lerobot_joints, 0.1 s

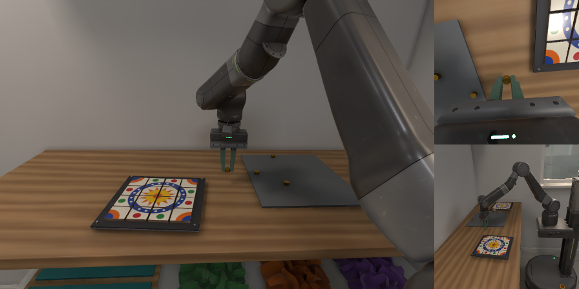R joints -25 48 70 0 62 30, 614 190 61, 0 -1 -100, 8 100 -1, 17. Torso joints 456. Base. Camera -71 276 387, 94 -7 -34, -6 -100 3
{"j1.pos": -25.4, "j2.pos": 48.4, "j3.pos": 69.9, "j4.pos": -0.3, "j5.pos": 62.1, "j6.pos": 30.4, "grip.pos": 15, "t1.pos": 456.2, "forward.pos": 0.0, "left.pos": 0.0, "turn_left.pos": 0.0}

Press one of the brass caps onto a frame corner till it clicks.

{"j1.pos": -30.0, "j2.pos": 50.7, "j3.pos": 65.9, "j4.pos": -0.2, "j5.pos": 63.5, "j6.pos": 42.4, "grip.pos": 8, "t1.pos": 456.2, "forward.pos": 0.0, "left.pos": 0.0, "turn_left.pos": 0.0}
